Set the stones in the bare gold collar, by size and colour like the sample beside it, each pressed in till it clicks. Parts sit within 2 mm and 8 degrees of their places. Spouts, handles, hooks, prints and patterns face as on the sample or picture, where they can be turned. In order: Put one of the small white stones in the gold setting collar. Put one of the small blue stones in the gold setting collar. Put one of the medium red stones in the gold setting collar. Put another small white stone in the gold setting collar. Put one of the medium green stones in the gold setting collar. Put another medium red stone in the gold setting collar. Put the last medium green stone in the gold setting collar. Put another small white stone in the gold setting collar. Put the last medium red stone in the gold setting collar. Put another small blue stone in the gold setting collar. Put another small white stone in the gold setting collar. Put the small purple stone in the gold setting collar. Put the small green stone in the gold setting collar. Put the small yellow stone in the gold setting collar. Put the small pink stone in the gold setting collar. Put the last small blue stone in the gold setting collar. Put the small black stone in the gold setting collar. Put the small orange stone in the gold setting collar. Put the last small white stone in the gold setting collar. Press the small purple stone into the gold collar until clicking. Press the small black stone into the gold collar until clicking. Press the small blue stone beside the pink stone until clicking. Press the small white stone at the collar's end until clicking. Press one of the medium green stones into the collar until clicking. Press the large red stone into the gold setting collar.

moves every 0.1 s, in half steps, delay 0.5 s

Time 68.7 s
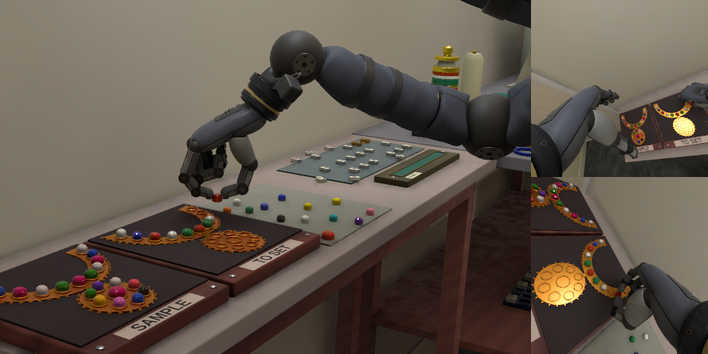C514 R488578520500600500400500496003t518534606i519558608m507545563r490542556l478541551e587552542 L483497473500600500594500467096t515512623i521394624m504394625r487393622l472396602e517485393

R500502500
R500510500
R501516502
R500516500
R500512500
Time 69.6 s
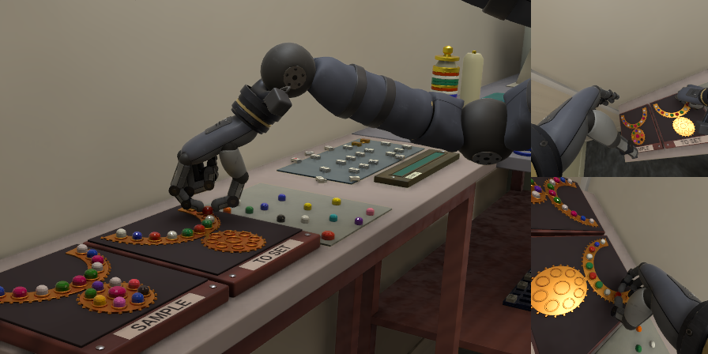C514 R486582520500600500400500497003t518534606i519558608m507545563r490542556l478541551e585554540 L483497473500600500594500467096t515512623i521394624m504394625r487393622l472396602e517485393

hold
R500510500t500502499i500497499
R499506498t500500501i500499500
R499504498t500498500i500501500
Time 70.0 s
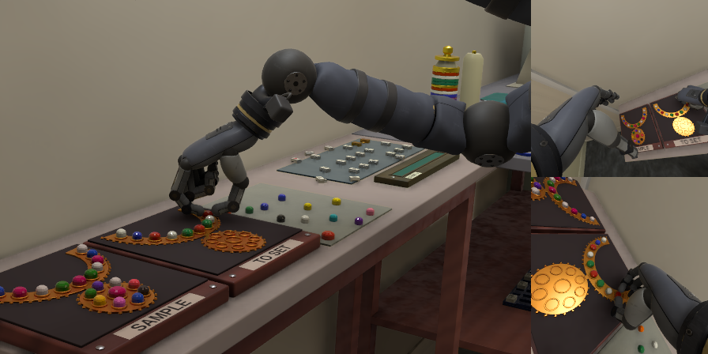C514 R486583520499600500400499497003t518534606i519558608m507545563r490542556l478541551e585555539 L484497473500600500594500467096t515512623i521394624m504394625r487393622l472396602e517485393

R500502500t500496501i500503500
R500500500t500495501i499505500
R500496500t500497500i499505500m500500501r500500501
R502486499t500500499m500499504r500498503l500499501
R503476503i500502500m500499507r500499506l501498505
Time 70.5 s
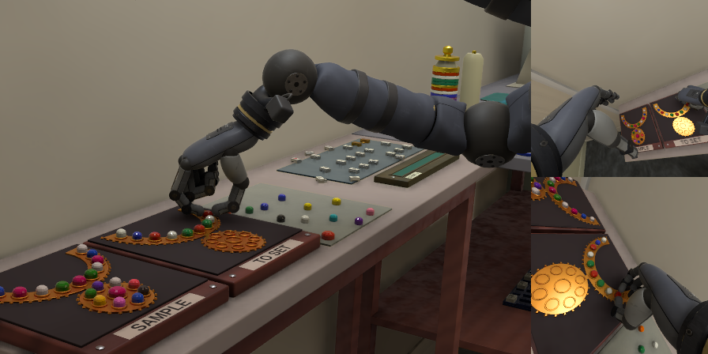C514 R486583520499600500400499497003t518533606i518558608m507545563r490542556l478541551e586555540 L483497473500600500594500467096t515512623i521394624m504394625r487393622l472396602e517485393

R513470521t500501500m500499507r500499504l500499504
R527468540m499500506r500500503l500500505
R543478561m499500504r500500502l500499504e544482541
R553492579m500500503l501499504
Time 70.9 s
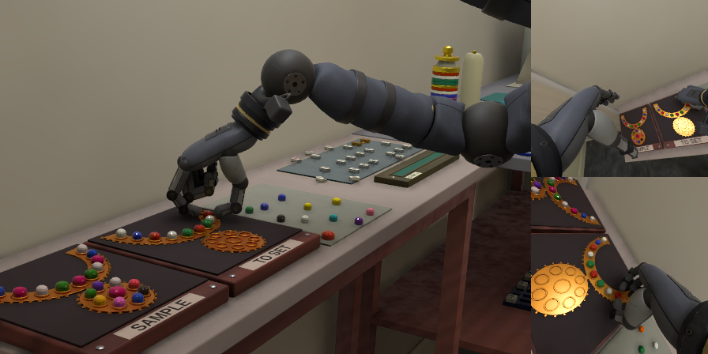C514 R486583520500600500400500497010t518529607i518562608m507545563r490542556l478541551e585555540 L483497473500600500594500467096t515512623i521394624m504394625r487393622l472396602e517485393

R558504585m500500502r500500502
R555512582r500500502
R545526570l500500501
R535538552r500500502
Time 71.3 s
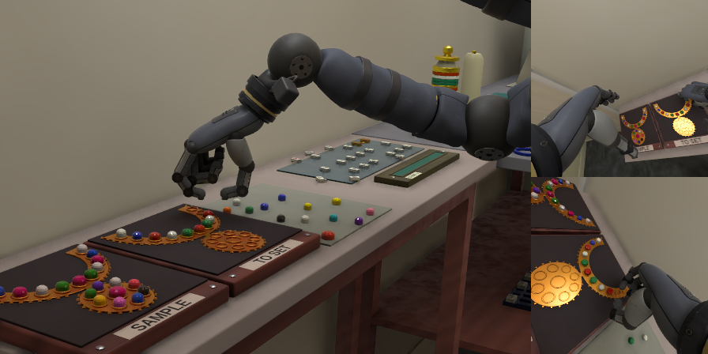C514 R489577524500600500400500497009t518530606i518564608m507543571r490541561l478540555e588552543 L483497473500600500594500467096t515512623i521394624m504394625r487393622l472396602e517485393

R521540530
R508532512
R501518502
hold
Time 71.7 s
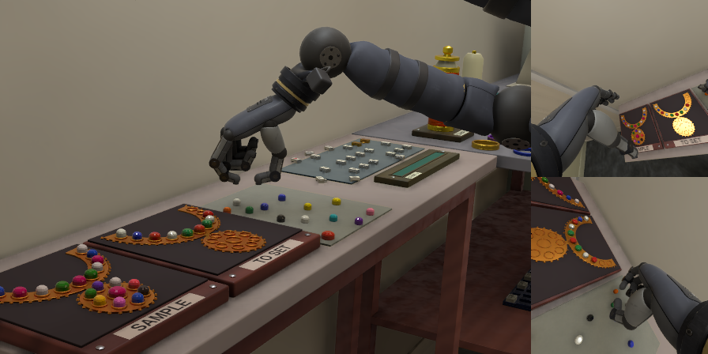C514 R501577542500600500400500497009t518530606i518564608m506543574r491540564l479539559e602550552 L483497473500600500594500467096t515512623i521394624m504394625r487393622l472396602e517485393

hold
hold
R500510500t500505500i500495500
R500518500
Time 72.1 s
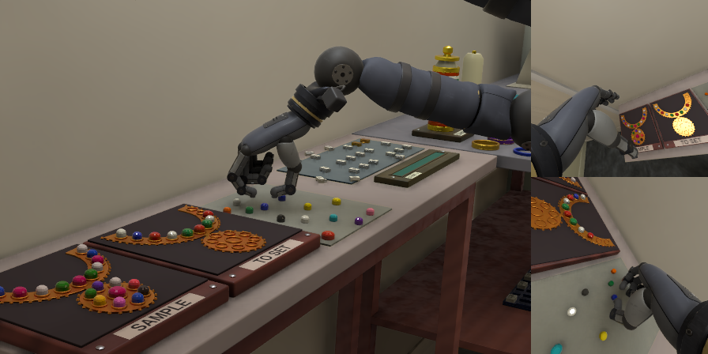C514 R506585550500600500400500497009t518530606i518564608m506543574r491540565l479539560e608552554 L483497473500600500594500467096t515512623i521394624m504394625r487393622l472396602e517485393

R499514498
Ri501495500
Rt500501500i501495500
Rt500501500i501495500
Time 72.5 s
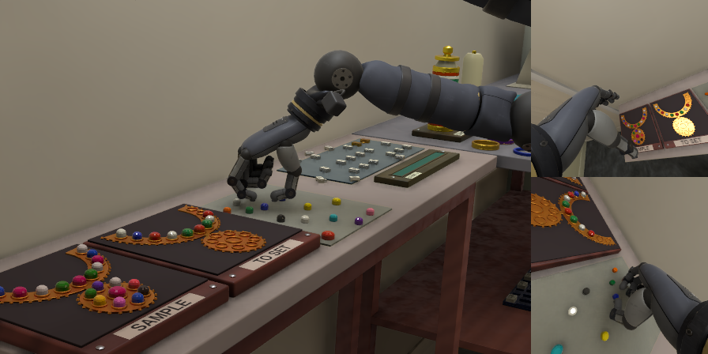C514 R506586550500600500400500497009t518530606i518564608m506543574r491540566l479539560e608552553 L483497473500600500594500467096t515512623i521394624m504394625r487393622l472396602e517485393

Rt500498499i500499499
Rt500501498i500498498m500500499r500500499l500500499
Rt500503498i500498498m500500497r500500497l501500497
Rt500504498i500496498
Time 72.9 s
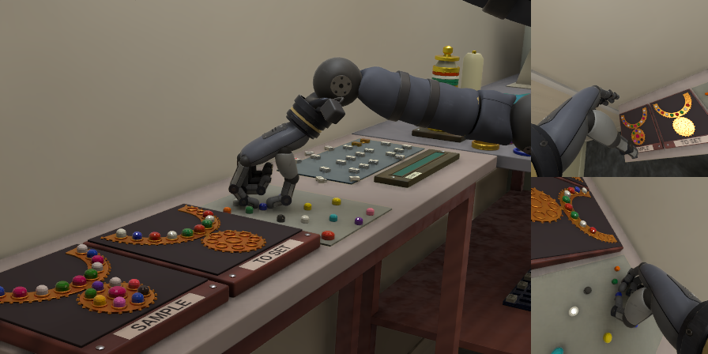C514 R506588550500600500400500497001t518535607i518558608m506543574r491540566l479539560e608553553 L483497473500600500594500467096t515512623i521394624m504394625r487393622l472396602e517485393

R502496499t500502499i500498499m500500497r499500497
R499480498m500500497r499500497l500500498
R493458492m500500497
R474446470r500501498l500501498
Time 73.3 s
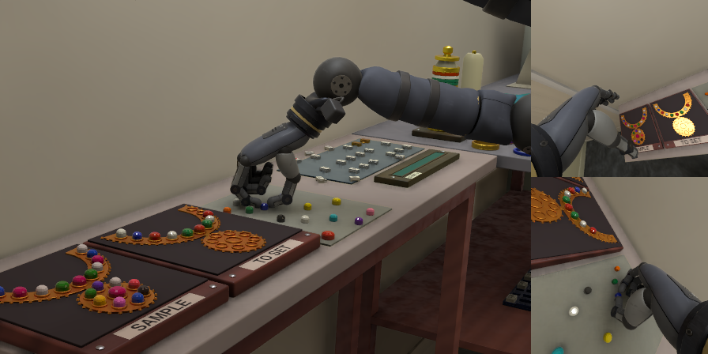C514 R506588550500600500400500497001t518534606i519556607m506543574r491540565l479539559e608553553 L483497473500600500594500467096t515512623i521394624m504394625r487393622l472396602e517485393

R453444446
R435462429
R429484421
R434500425
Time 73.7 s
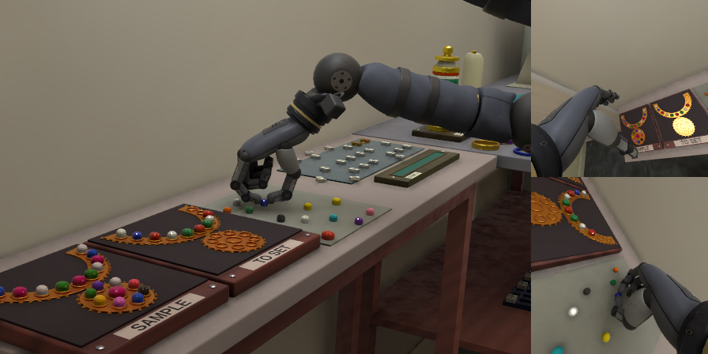C514 R506587549500600500400500497001t518534606i519557608m506543570r490540562l479539557e608552553 L483497473500600500594500467096t515512623i521394624m504394625r487393622l472396602e517485393

R443508435
R463516458
R482520479
R493514492
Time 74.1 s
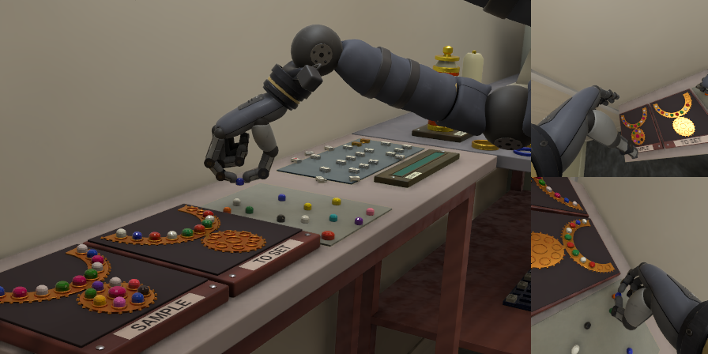C514 R494576537500600500400500497001t518534606i519557608m506543568r490541560l479540555e597550550 L483497473500600500594500467096t515512623i521394624m504394625r487393622l472396602e517485393

hold
hold
R500500500
R500502500t500502499i501497499
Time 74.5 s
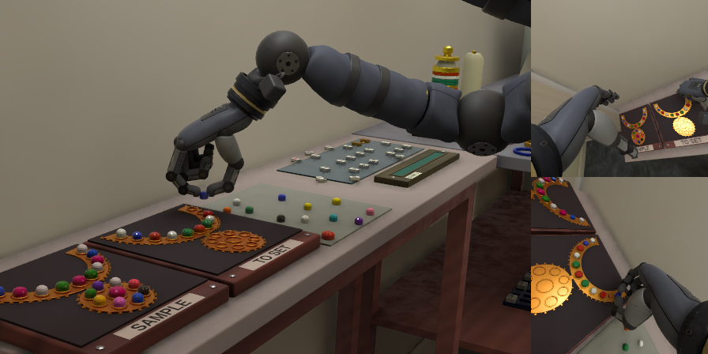C514 R484578525500600500400500497001t518534606i519557608m506543568r490541560l479540555e584551541 L483497473500600500594500467096t515512623i521394624m504394625r487393622l472396602e517485393

R502510499t500503499i501496498m500501498r500501499l500501499
R503518500r500501498l500501498
R501516502t500504498i500495498m500500497
R501512502m500500497r500501498l500500498
R502512499i501495498
